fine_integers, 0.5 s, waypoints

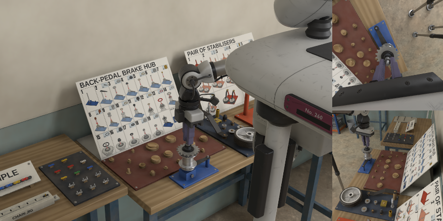R 606 10 152, -1 0 -100, -99 13 1, 16. Camera -442 791 948, 74 -49 -47, -55 -84 1
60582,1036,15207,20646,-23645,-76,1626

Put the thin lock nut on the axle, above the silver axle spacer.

60605,950,15241,20719,-23586,-70,3126
